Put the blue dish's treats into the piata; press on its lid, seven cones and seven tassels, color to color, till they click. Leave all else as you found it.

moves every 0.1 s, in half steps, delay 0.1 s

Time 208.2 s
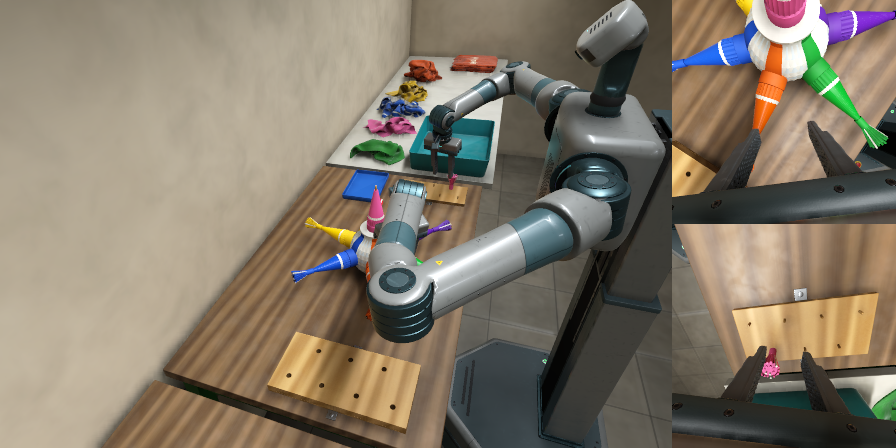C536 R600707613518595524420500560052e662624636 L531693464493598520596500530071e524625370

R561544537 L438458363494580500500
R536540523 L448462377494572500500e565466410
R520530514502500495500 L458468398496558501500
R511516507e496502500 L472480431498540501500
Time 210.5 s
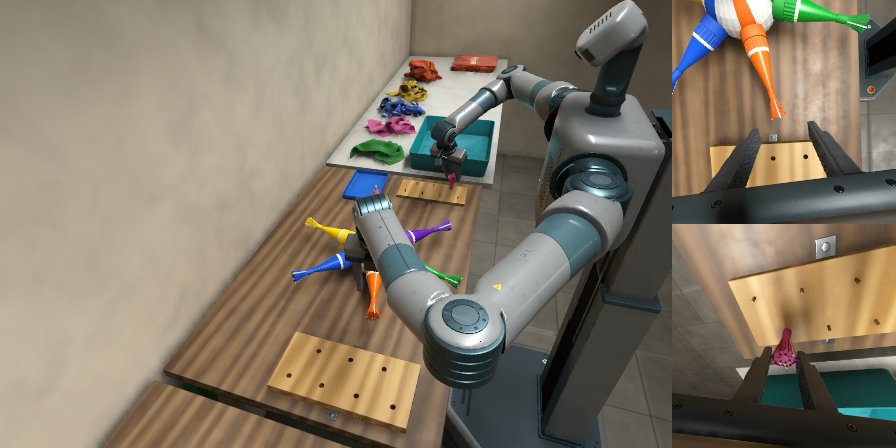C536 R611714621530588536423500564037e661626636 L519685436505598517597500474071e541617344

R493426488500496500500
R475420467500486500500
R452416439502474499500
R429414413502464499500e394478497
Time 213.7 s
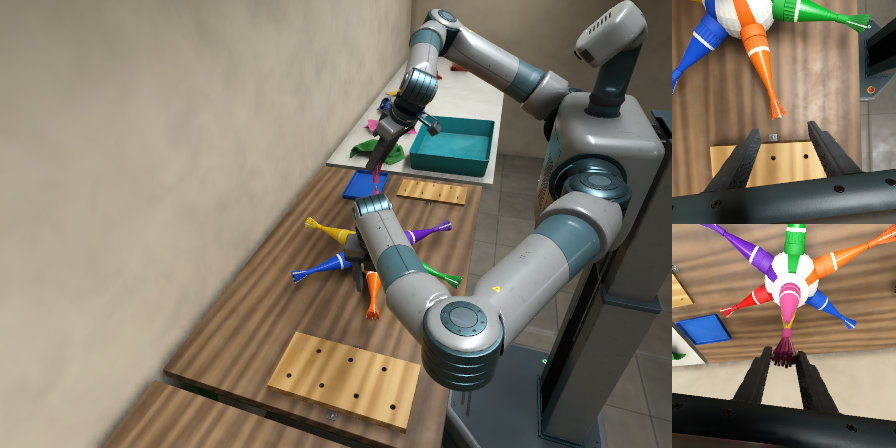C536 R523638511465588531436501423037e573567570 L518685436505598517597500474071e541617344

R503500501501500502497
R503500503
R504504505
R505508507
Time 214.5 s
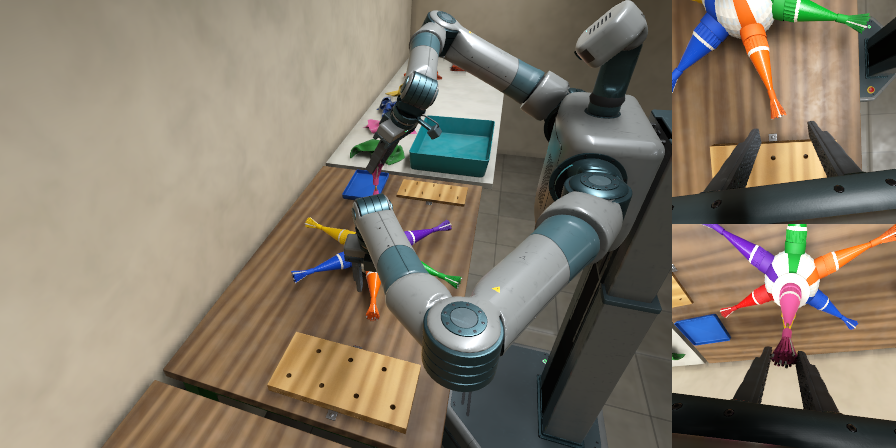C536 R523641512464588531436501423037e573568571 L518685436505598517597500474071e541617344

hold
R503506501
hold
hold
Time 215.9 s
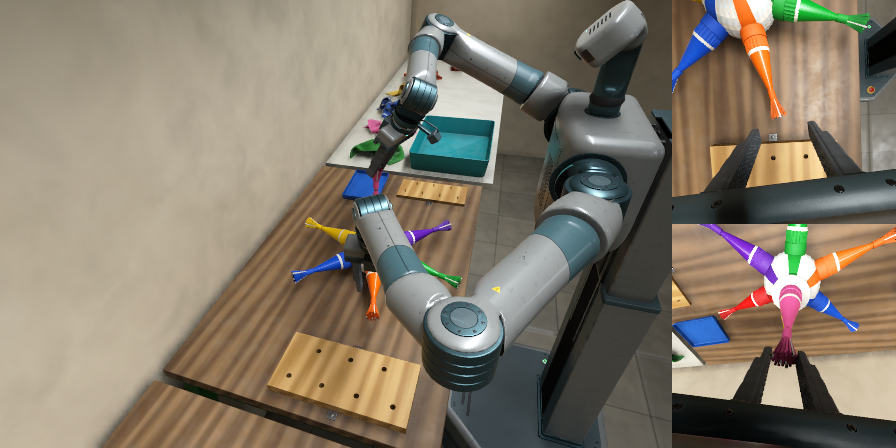C536 R523643512464588531436501423037e572570571 L518685436505598517597500474071e541617344

R503512501
R503502503
R501472504e507482497
R501446508
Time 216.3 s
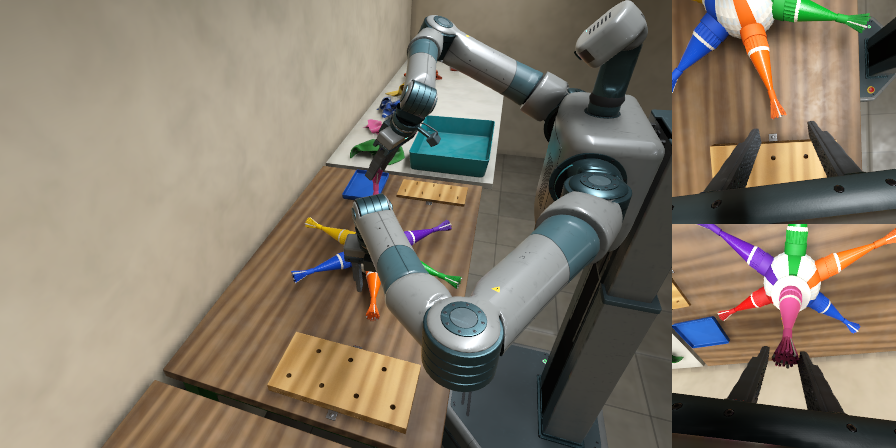C536 R523644512464588531436501423044e572570571 L518685436505598517597500474071e541617344

R515450524
R530474540
R531502538
R520516525
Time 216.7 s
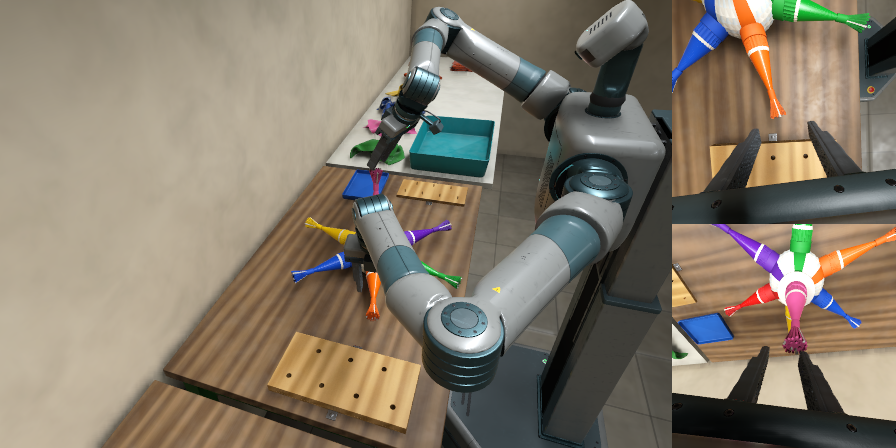C536 R525639517464588531436501423044e576566575 L518685436505598517597500474071e541617344

R510522509
R504522500
R504518499
R504516500
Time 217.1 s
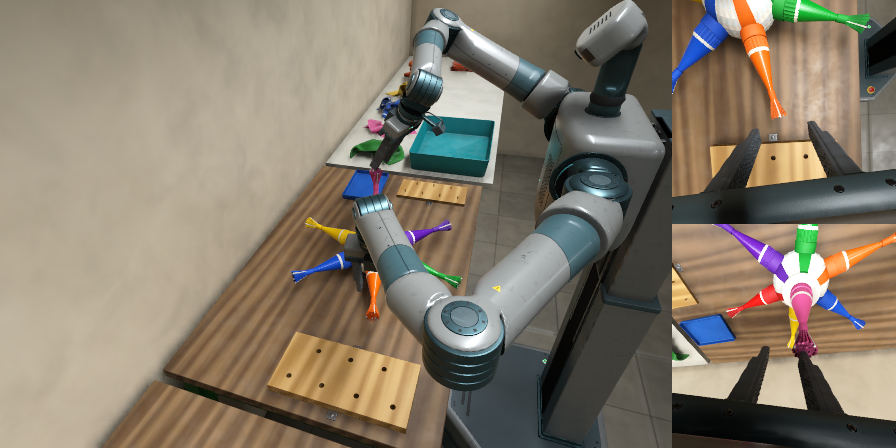C536 R526641518463588531436500424044e576567576 L518685436505598517597500474071e541617344

R503506503
R503496501
R503494501
hold
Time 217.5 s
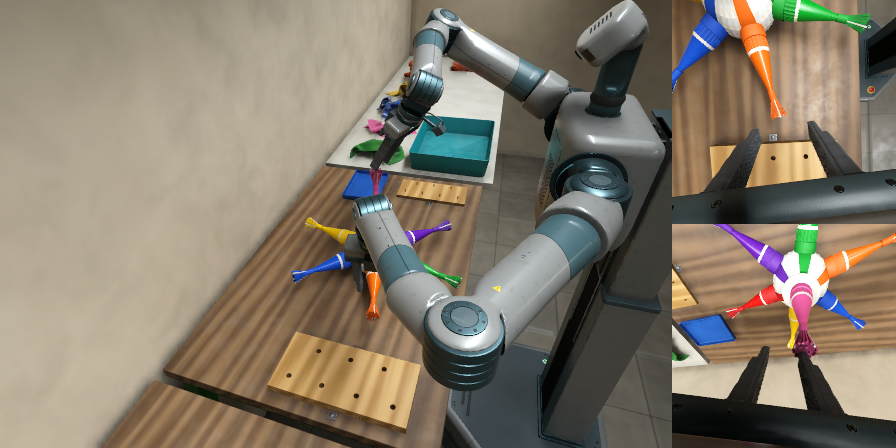C536 R526641518464588531436500424044e576567577 L518685436505598517597500474071e541617344

hold
hold
hold
hold
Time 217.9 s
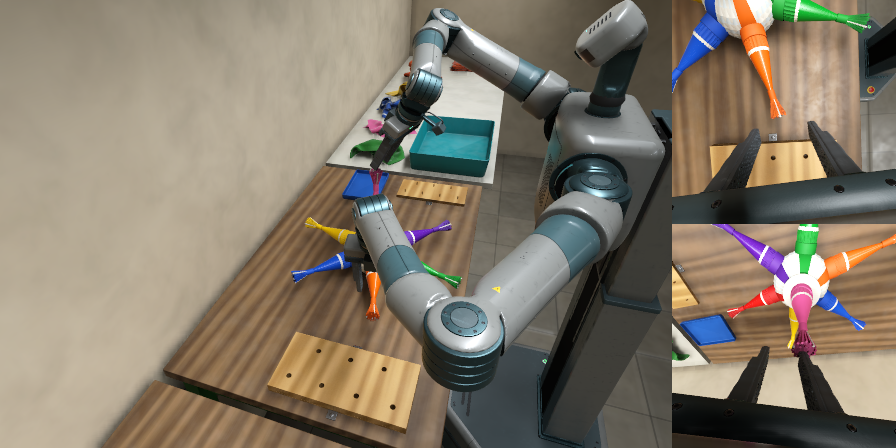C536 R526640518464588531436501423044e576567576 L518685436505598517597500474071e541617344

R501480504
R503464507
R511446530
R521442556
R532454593
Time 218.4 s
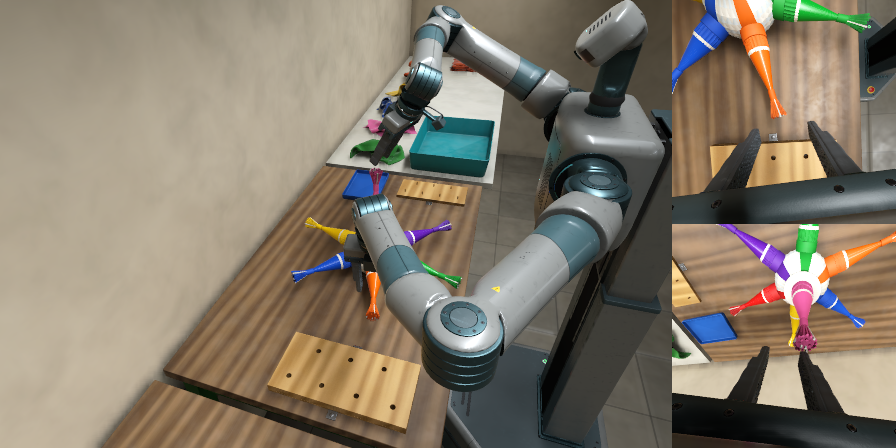C536 R527636519464588531436501423044e578565578 L518685436505598517597500474071e541617344

R542474619e575500598
R546488634e586512611
R548494640e594520610
R548498640e598530609
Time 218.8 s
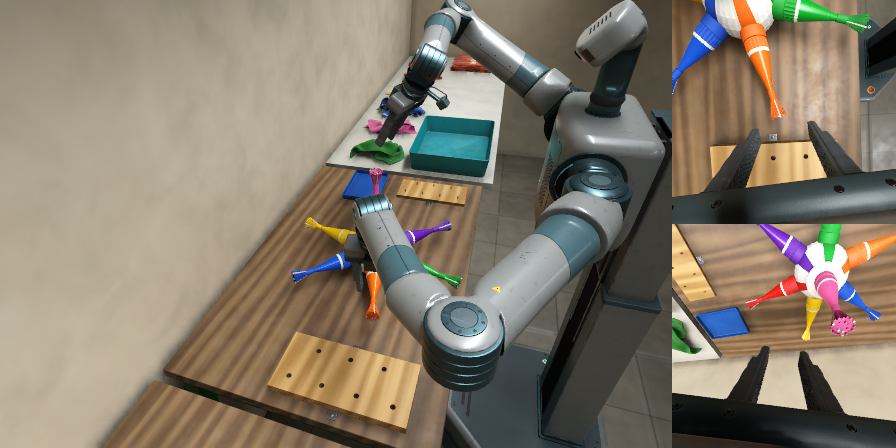C536 R533630539464588531436500423044e594565598 L518685436505598517597500474071e541617344

R547500636e599536600
R540498619e589536584
R533500594e572528563
R522498558
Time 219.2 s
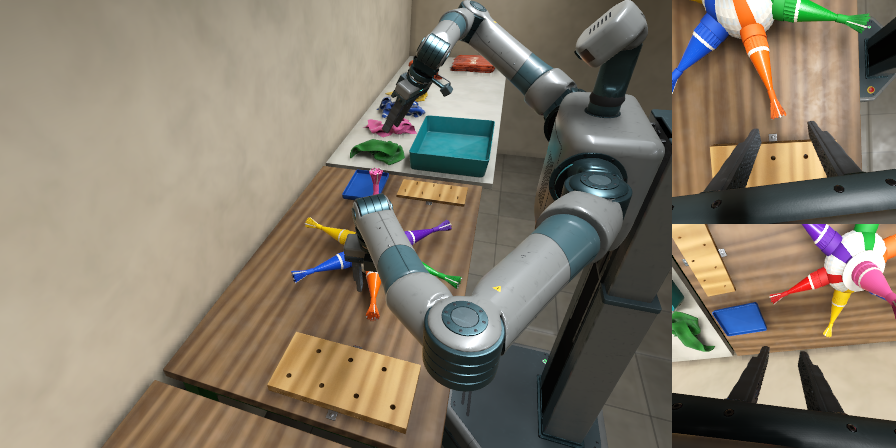C536 R540630560464588530436500423044e610570613 L519685436505598517597500474071e541617343

hold
R505498509
hold
hold
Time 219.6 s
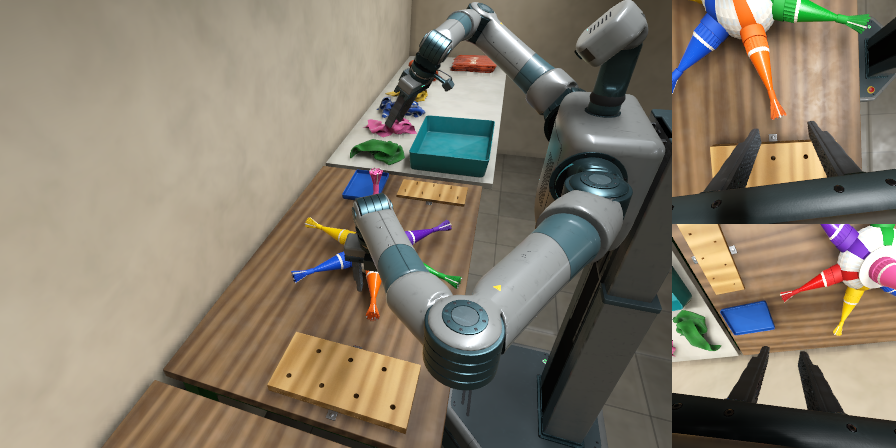C536 R541630565464588531436501423044e613571615 L518685436505598517597500474071e541617344

hold
hold
hold
hold
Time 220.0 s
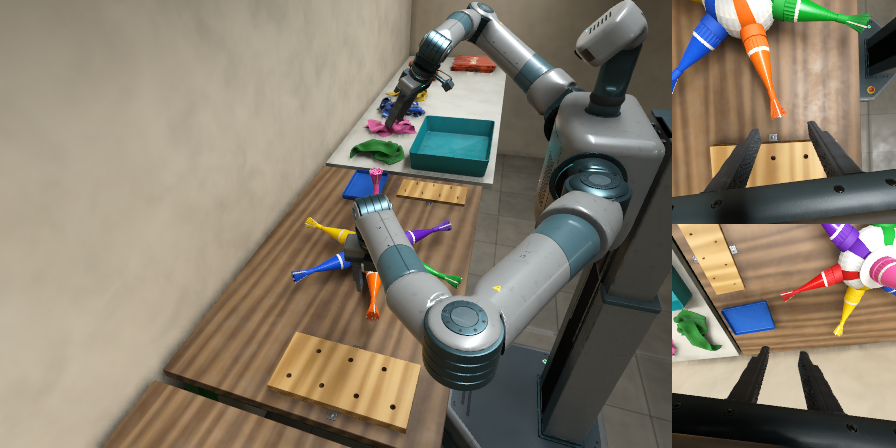C536 R541630566464588531436501423044e613571615 L518685436505598517597500474071e541617344

hold
hold
hold
hold
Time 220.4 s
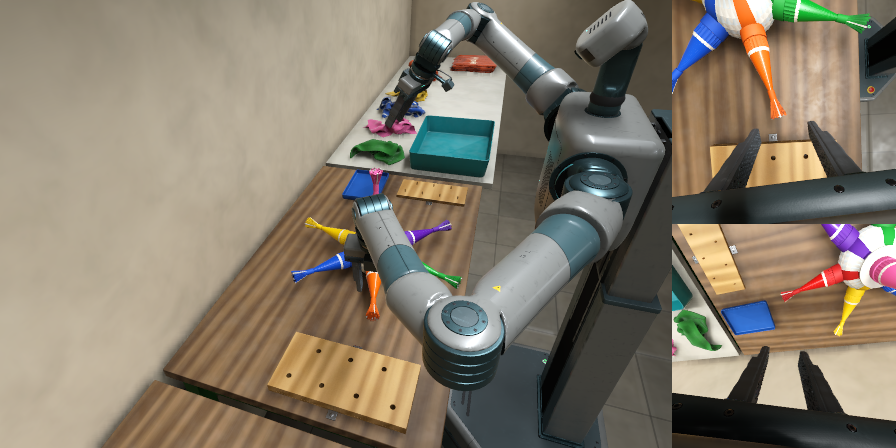C536 R541630565464588531436501423044e613571615 L518685436505598517597500474071e541617344

done
